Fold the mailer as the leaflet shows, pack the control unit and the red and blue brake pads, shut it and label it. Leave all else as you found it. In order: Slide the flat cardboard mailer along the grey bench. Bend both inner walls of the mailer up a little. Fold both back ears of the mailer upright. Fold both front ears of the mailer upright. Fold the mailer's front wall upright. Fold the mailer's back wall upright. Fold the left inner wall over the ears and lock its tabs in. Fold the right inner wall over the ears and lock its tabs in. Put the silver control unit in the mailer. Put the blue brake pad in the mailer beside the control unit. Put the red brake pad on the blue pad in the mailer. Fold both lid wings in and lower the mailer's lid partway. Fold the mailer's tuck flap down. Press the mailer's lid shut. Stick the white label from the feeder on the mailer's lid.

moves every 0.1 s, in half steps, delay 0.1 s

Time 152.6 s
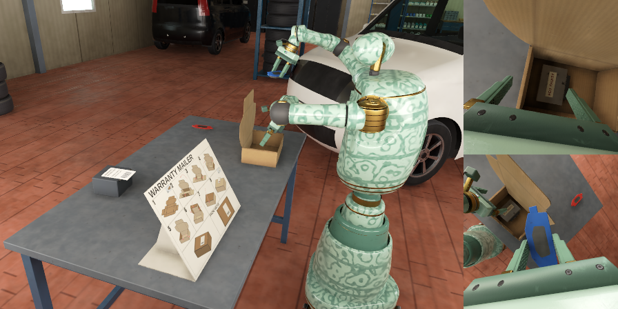C524 R561588701460591500437472572047e645556733 L545655646455588511525501597108e553596572

R524516487481526511500 L503494477
R521522488480526513500e537518516 L503494477501502503500
R518536487481528511500e533518514 L504494475501502503500
R513550482483530507500 L504492475501502503500
R504570479485530499500 L503492477502504501500
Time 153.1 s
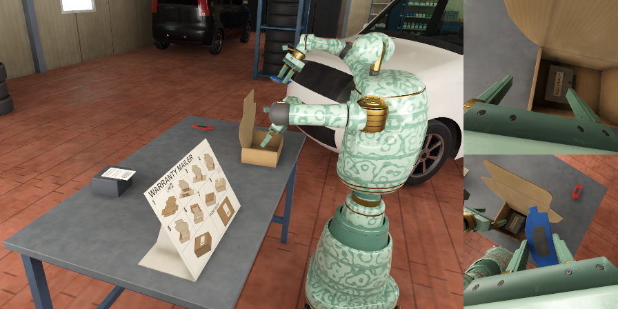C524 R567596697450586497462482591047e654560737 L546654640452587512527501596108e551594565

R496588476488530492500 L503494477500504500500
R491596473493530487500 L503494477500504500500
R491596473494530486500 L504492475501504498500
R491596473492530485500 L505492476501504498500
R488598474494530486500 L506492479503506499500
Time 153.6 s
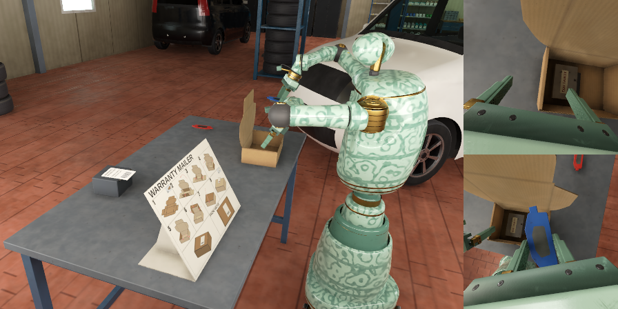C524 R565622690458591502490493599047e645563736 L546652633453587515531500595108e550593558

R488598474494530486500e428516473 L504492478503506499500
R489594472493528487500e432518470 L505492476501506498500
R490584475495526488500 L506492479502508496500
R492570480496522489500 L505492480502508496500
R496550487496516494500
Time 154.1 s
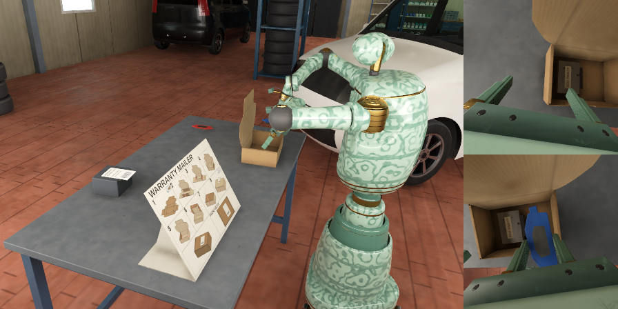C524 R562648683472596506517499599047e626568729 L548650627456587520537497593108e550593549

R497530492497510496500 L502498496
R500514496
hold
hold
hold
hold
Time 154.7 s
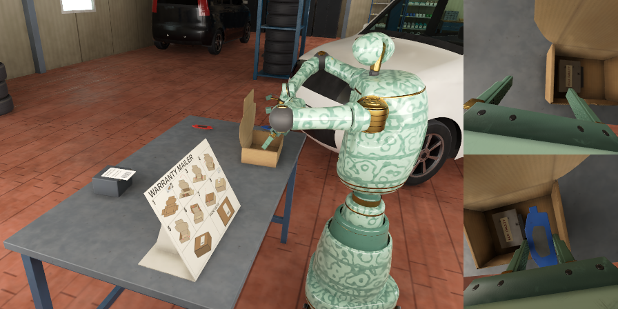C524 R561654682475597506523500597047e621572726 L548650626456587521538497592108e550593547

hold
R470522507
R441550515
R452568512
R477576506
R495574502499500502500
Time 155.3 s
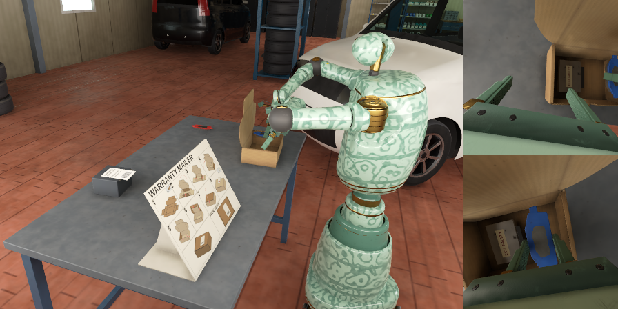C524 R551669684475597506523500597047e614582723 L548650626456588521538497592108e550593547

R502566501
R503552499
R501536498
R503516499
hold
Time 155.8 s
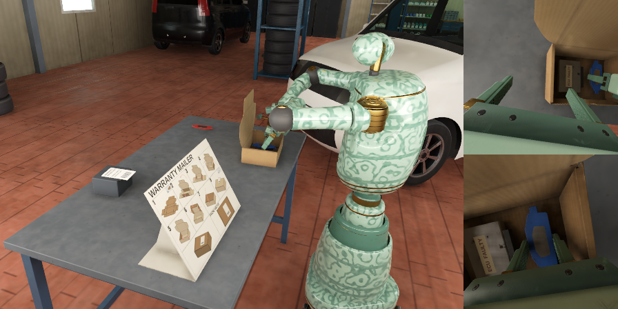C524 R551682684475597506523500597047e612590721 L548650626456587521538497592108e550593547

R503498499
hold
R500500500500500500513
R500498500
hold
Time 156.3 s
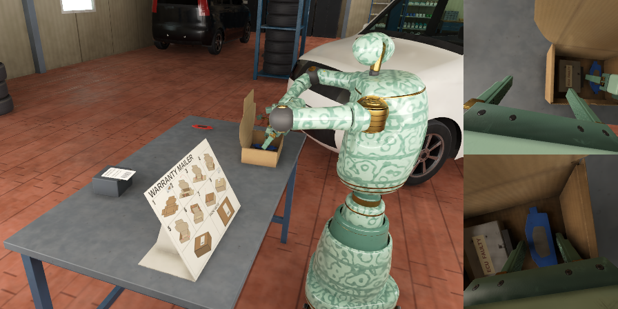C524 R551682684475597506523500597060e612591721 L548650626456587521538497592108e550593547

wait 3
R500492500
R500454500e502464501
R501412498e510438507
R503392499
R504396506500502500500 L501494498
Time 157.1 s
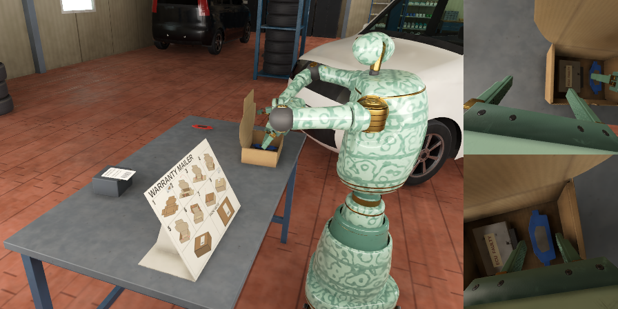C524 R551672684474597506523501597060e613584722 L548650626456587521538497592108e550593547

R506418541502506505500 L493470487503494499500
R513440578504508513500 L484444474506488501500
R517448596504508518500 L481432470505486503500
R518450598503510517500 L481432470504488504500
R516450597504510515500 L482432469503490508500
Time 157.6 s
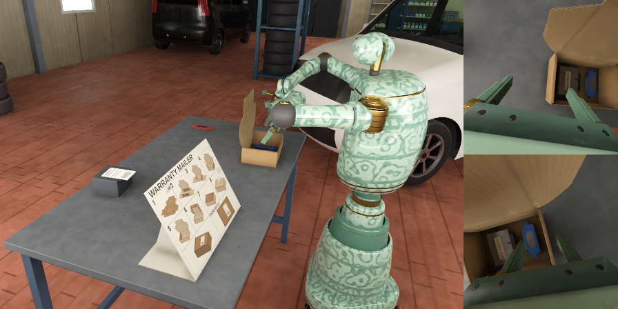C524 R554651699466594509528501596060e628574732 L545639622454586521531494595108e550586541

R515452595502510514500 L484432465502492510500
R516452593499510515500 L487432464498496513500
R515450595499510515500e575506520 L489434463496498516500
R515450595499510515500e569506514 L490434462496498518500
R516454589498508513500e560508510 L490438462494500517500
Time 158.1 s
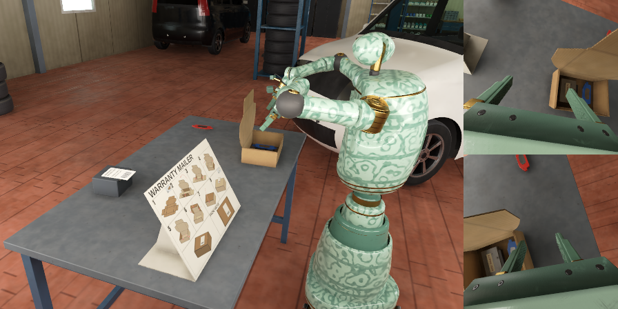C524 R558637725454588513537505593060e651575741 L541621612444581519527496596108e553574532

R509472554498506508500 L495462475495500511500
R502490519
L498498499
L500500500500500500500
B499499500
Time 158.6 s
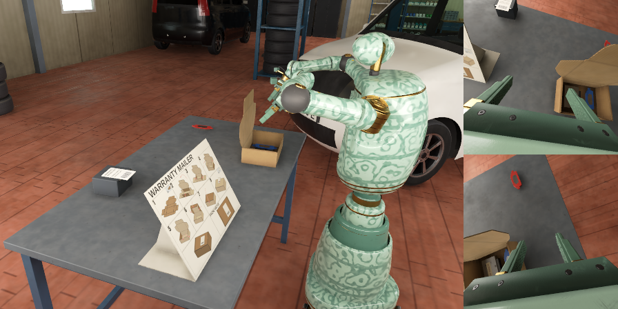C524 R560631738449585514540509591060e659577742 L539612607437576516526501596108e556569528

B491498504
B478495510
B470493513
B474494512
B486497507
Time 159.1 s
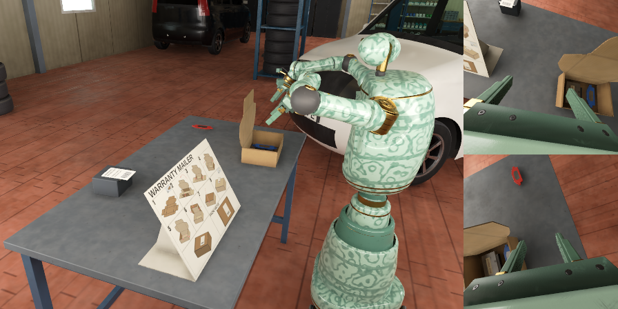C524 R565631734448585513538509592060e664577741 L548612603437576515524501597108e566569524

B498498503
B505498502
B508496503
B510493505
B513491507
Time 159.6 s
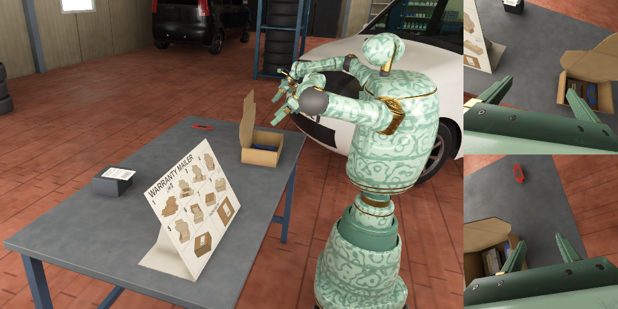C524 R564631734448585512536509593060e664577742 L550612602437576514522501597108e569569524

B517490508
B520489509
B522487511
B523486512
B524486512
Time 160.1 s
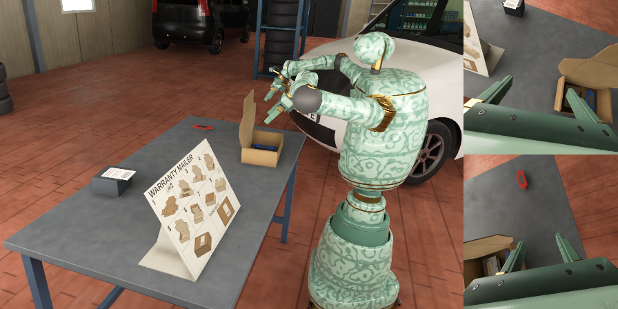C524 R553631738448585511533509594060e651577750 L542612606436576512519501598108e564569529

B525485512
B526484513
B526484513
B525485512
B524486512
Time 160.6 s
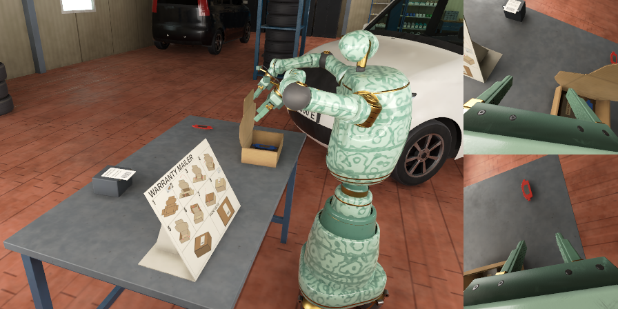C524 R535631744447585508529509595060e633577761 L531612612436576508514501599108e557569535

B523486512
B521487511
B519488509
B517490508
B514492507
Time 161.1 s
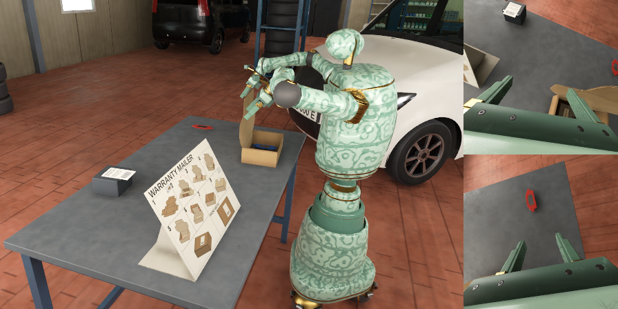C524 R519631749447585506525509597060e616577769 L521612616436576506510501599108e550569541

B511493505
B508495504
B505497502
B502499501
B504499502
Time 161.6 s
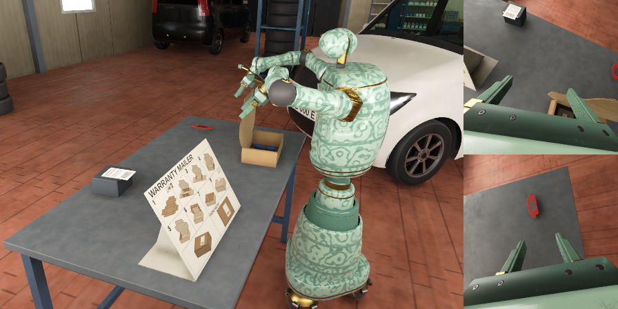C524 R512631750447585505523509597060e609577773 L516612618436576504508501600108e547569543

B509497504
B513495506
B517494508
B520493510
B522493511
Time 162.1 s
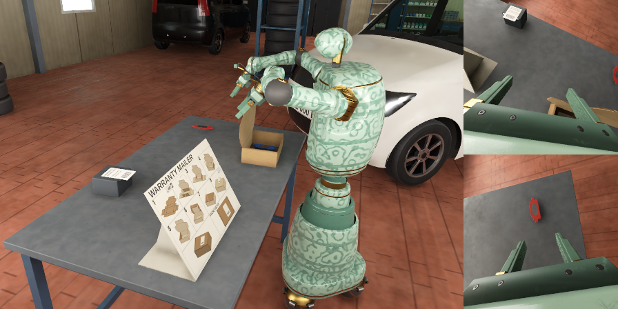C524 R505631751447585504521509597060e601577775 L511612618435576503506501600108e543569544

B523492511
B523492511
B521493510
B517494508
B514495507
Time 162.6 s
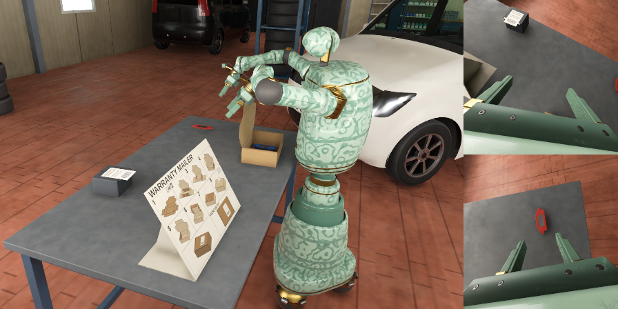C524 R488631751447585501517509598060e584577779 L500612619435576501502501600108e535569546

B509497504
B504499502
hold
hold
hold
